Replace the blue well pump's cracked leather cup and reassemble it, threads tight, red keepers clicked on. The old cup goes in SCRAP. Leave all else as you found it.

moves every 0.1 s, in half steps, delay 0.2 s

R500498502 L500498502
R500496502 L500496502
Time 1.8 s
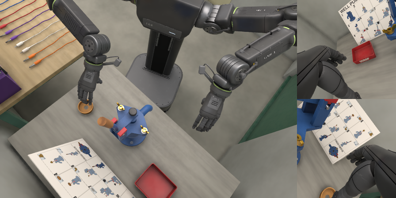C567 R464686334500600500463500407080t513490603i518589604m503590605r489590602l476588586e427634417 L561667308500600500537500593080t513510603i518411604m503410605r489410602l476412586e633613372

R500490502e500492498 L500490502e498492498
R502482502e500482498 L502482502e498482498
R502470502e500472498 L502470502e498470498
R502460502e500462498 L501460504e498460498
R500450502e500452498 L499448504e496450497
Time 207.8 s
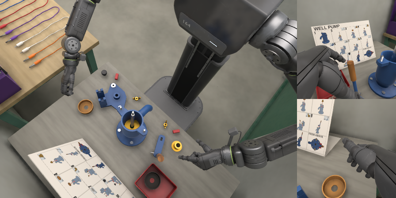C567 R440719348544580459432500427000t554580567i520568588m504571593r489565589l473558577e469648439 L558680283455573551578505562056t513508604i513414605m506463562r492466555l483467550e664640305

R502540502 L530496526
R500518502 L516498513
hold
hold
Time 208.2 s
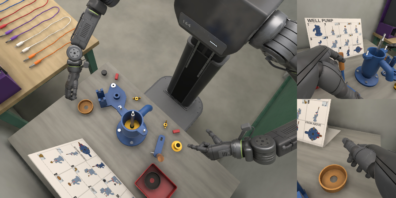C567 R440728348544580459431500427000t554580567i520568588m504571593r489565589l473558577e472655436 L564679289456567559580500559056t513508604i513414605m506463562r492466555l483467550e667640311

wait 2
Rt506493504i499502505m500496499
Rt510469520i497509514m500488496r500491497l501497499
Rt496443533i495519515m500473486r501477487l502490496
Rt465425533i495518510m501472476r502472475l506478486
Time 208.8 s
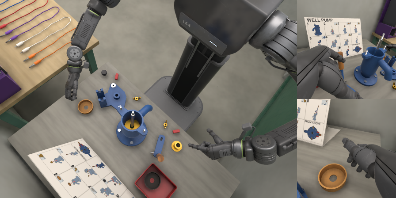C567 R440728348544580459431500427000t557577569i519569591m504569592r489565589l473558577e473655436 L564679289456567560581500559056t513508604i513414605m506463562r492466555l483467550e668640311

Rt456437519i496508503m501479475r502479474l507478479
Rr501490482l507486481
Rt484482498i499501500r501497491l505496488
Rt494491498m500498497r500499495
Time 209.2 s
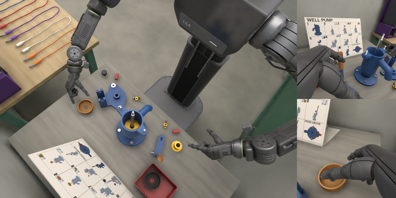C567 R440728348544580459431500427048t528502606i514588604m505539567r491536563l479535560e473655436 L564679289456567560581500559056t513508604i513414605m506463562r492466555l483467550e668640311

Rt492496499r500499497l501500496
Rr500499498l501500497
R502502498l500500498
R502510490
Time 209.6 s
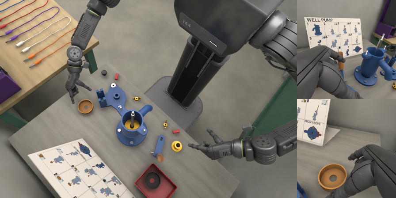C567 R440728348544580459431500427060t516490604i513589604m505536563r491534556l482533551e473655436 L564679289456567560581500559056t513508604i513414605m506463562r492466555l483467550e668640311

R502522478
R502536466
R508546459
R513548462l501500500
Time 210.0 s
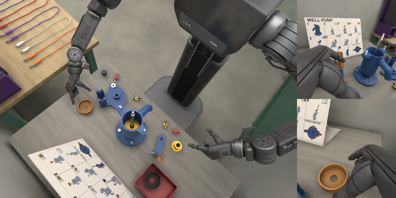C567 R441731346544580459431500427060t512490603i513589604m505536563r491534556l482533550e474658432 L564679289456567560581500559056t513508604i513414605m506463562r492466555l483467550e668640311

R518544471
R518534481
R512522488 L502498502
hold
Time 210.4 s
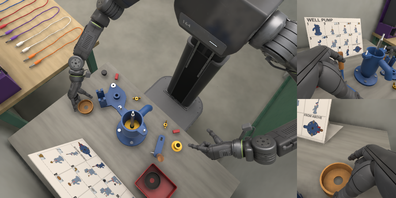C567 R442738340544580459431500427060t512490603i513589604m505536563r491534556l482533550e477663423 L564679289456567560581500559056t513508604i513414605m506463562r492466555l483467550e668640311

hold
hold
R502500502t500507501i499497501
Rt500509501i499495501
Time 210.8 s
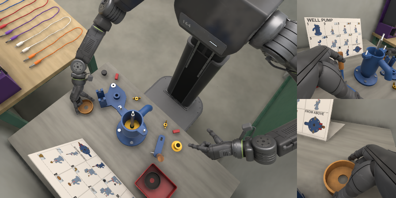C567 R444740339544580459431500427060t512490603i513589604m505536563r491534556l482533550e478664422 L564679289456567560581500559056t513508604i513414605m506463562r492466555l483467550e668640311

hold
Rt500505500i500496501
Rt500505500i500493500
Rt500503500
Rt500505501i500496501
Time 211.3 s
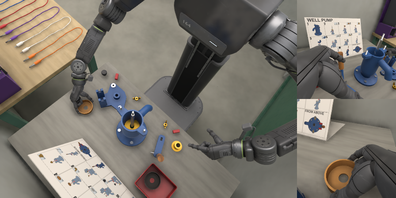C567 R444740339544580459431500427048t512499604i512584605m505536563r491534556l482533550e478664422 L564679289456567560581500559056t513508604i513414605m506463562r492466555l483467550e668640311

Rt500511501i500492502m500500498r500500498l500500498
Rt501517501i501487503m500500497
Rt501515500i501486502r500500497
Ri501485501m500500497l501500498
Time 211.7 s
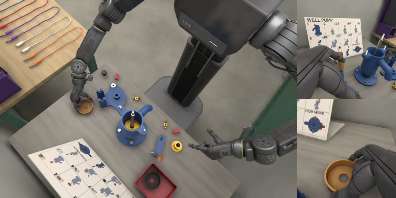C567 R444741339544580459431500427045t512501605i512582605m505536562r491534555l482533549e478664422 L564679289456567560581500559056t513508604i513414605m506463562r492466555l483467550e668640311

Rm500500497r500500498
Rr500500498l501500498
Rm500500497r500500498l500500498
hold
Rm500500497r500500498l500500498
hold
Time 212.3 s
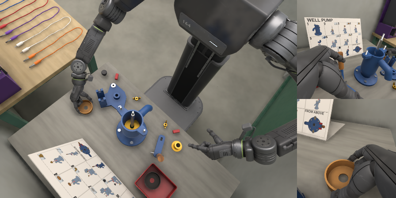C567 R444741339544580459431500427043t513502605i513580606m505536556r492533551l482533546e478664422 L564679289456567560581500559056t513508604i513414605m506463562r492466555l483467550e668640311

hold
R500492500m500501499r500501498l500501499
R500482500
R500466502
R500450502e471464533
R500430502496500499500e464452542
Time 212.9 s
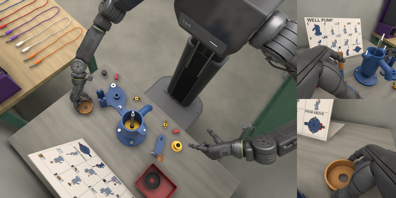C567 R444739339544580459431500427043t513502605i513580606m505537553r492534548l482534544e477663424 L564679289456567560581500559056t513508604i513414605m506463562r492466555l483467550e668640311

R502412502494500501500
R504394503490502500500
R504380503486502501500
R503370505482502501500
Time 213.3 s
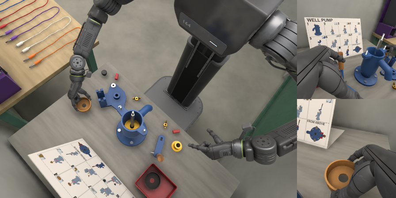C567 R443728339543580457431498428043t513502605i513580606m505537553r492534548l482534544e470654431 L564679289456567560581500559056t513508604i513414605m506463562r492466555l483467550e668640311

R504364503481500503500
R504362503484500501500
R508366499486500501500e472416540
R517376495490498500500
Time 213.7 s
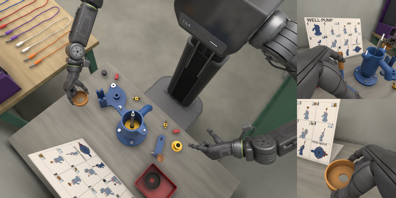C567 R443707339541576450430491429043t513502605i513580606m505537553r492534548l482534544e466642441 L564679289456567560581500559056t513508604i513414605m506463562r492466555l483467550e668640311

R530388491492498501500
R545404486494496499500
R561418479496494499500
R578436472500492498500t502514500i500488501m500501499r500501499l500501499
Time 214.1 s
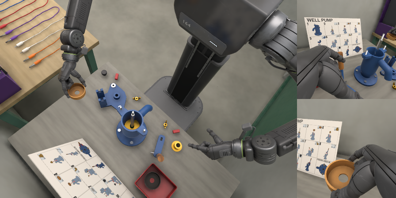C567 R446688338541574446431486429043t513502605i513580606m505537553r492534548l482534544e462629445 L564679289456567560581500559056t513508604i513414605m506463562r492466555l483467550e668640311

R589450468504490499500
R598462463508490499500
R601466462510490500500
R603468462513490498500
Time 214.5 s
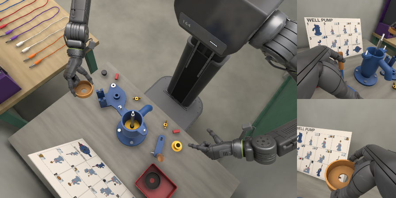C567 R458677334544574448434487426043t513503605i513580606m505538552r492535547l482535543e462630445 L564679289456567560581500559056t513508604i513414605m506463562r492466555l483467550e668640311

R603470462514490499500
R600470464516490499500e490526445
R594472466516490499500
R576478473513492498500t500513500r499501500
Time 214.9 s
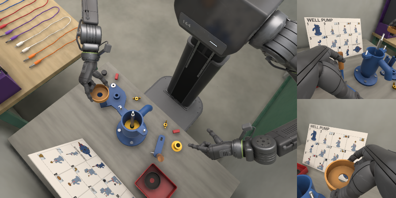C567 R475673328547577457438494422043t514503605i513580606m505538552r492535547l482535543e461635439 L564679289456567560581500559056t513508604i513414605m506463562r492466555l483467550e668640311

R554484482508494499500
R532490490
R515494497502498500500
hold
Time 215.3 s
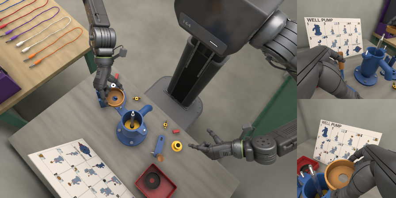C567 R487669323549580464441499419043t513503605i513580606m505538552r491536547l482535543e460638431 L564679289456567560581500559056t513508604i513414605m506463562r492466555l483467550e668640311

hold
hold
R509494496 L504544499t500493501i500507501
R521490486 L507590495t500487501i500513501
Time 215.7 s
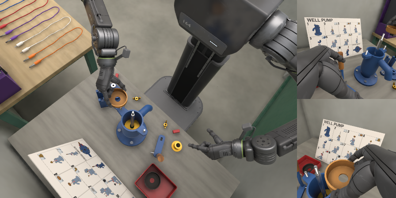C567 R488669323549580465442500419043t513503605i513580606m505538552r491536547l482535543e460638431 L564679289456567560581500559056t513508604i513414605m506463562r492466555l483467550e668640311

R538482470 L510628492t500487500i500513500
R550480458 L512640490t500497500i500501500
R557482454 L514644490t500496500i500505500r500500499
R557490454 L514644492t500498500i500502500r499500500
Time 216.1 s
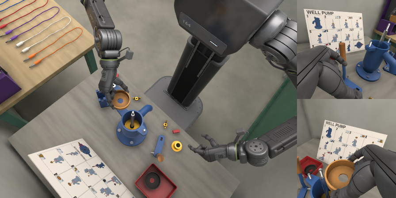C567 R493667319549580465442500419043t513503605i513580606m505538552r491536547l482535543e461641425 L565696288455567560580500559038t513495605i513426606m506463562r492466555l483467550e664649314

R550502462 L511640494t500496500i500504500
R540512471 L509630496t500489499i501510499m500500498r500500498l500500498
R523524484 L507604497t500481498i501518498m500500497
R511534494 L506576499t500502500i500498500m500500501r500500501l500500501
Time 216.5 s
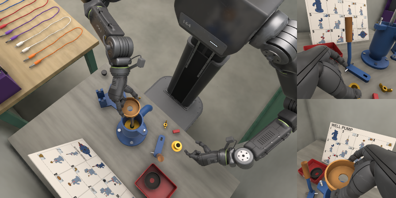C567 R501667312549580465442500419043t513503605i513580606m505538552r491536547l482535543e463646415 L567719286455566560581500559032t513492605i513430606m506463562r491466555l482467550e655661319

R504544501 L504542501t499505500i499493500r500500502l500500501
R502552502500498500500e509514508 Lt499511500i499488500
R500564502500494500500e508512510 Lt500505500i500495500
R498572500500488500500t499513500
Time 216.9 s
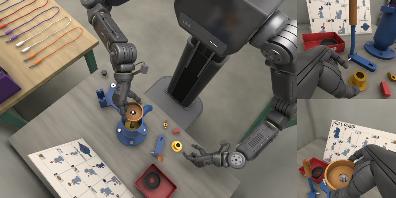C567 R502673311549580465442500419043t513503605i513580606m505538552r491536547l482535543e465650415 L568729285456567560581500559030t512490605i513431605m506463562r492466555l482467550e650666321

R496582499500480500500
R494584497500474500500 L500500502
R494576499500476500500
R496560499498484500500
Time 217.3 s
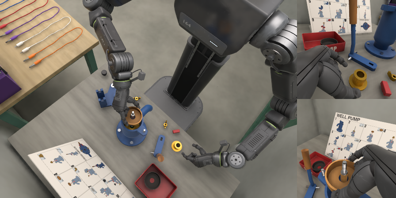C567 R502686311552580470450500413043t512503605i513580606m505538552r491536547l482535543e466651416 L568729285456567560581500559034t513493605i513428605m506463563r492466556l482467550e650666321

R498540502
R500524502500496502500t501510500i500491501
R500512502t500503500i500497500
Rt500499500i500501500
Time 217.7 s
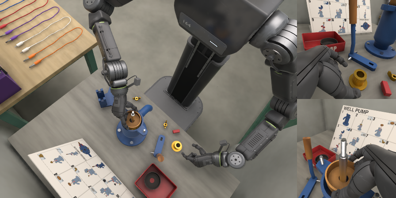C567 R502695310554580474456500410043t512503605i513580606m505538552r491536547l482535543e466652415 L568729286456567560581500559034t513493605i513428605m506463563r492466556l482467550e650666321

R500502502500500500500i500501500
Rt499498500i500502500
Rt499498500i500502500
R502500502t498493500i500505499m500499502r500499501l500500501
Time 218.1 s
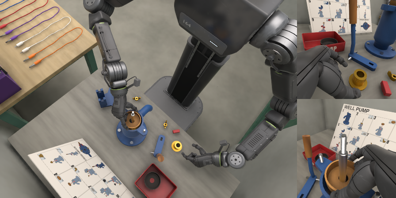C567 R501695310554580474457500410047t513500604i512582605m505538552r491536547l482535543e466652415 L568729286456567560581500559034t513493605i513428605m506463563r492466556l482467550e650666321

Rt499488498i501506499m500499505r500499504
Rt499488497i500504499m500498506r500499503l501498504
Rt500494498m500499506r500499506l501497504
Rt501499500m500500505l501499504
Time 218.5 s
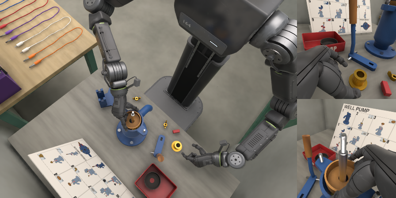C567 R502695310554580474457500410060t512490603i513589604m505537557r491535550l482535544e466652415 L568729286456567560581500559034t513493605i513428605m506463563r492466556l482467550e650666321

Rr501500505l500500503
Rm500500502l500500502
Rr500500501
Rm500500501l500500501
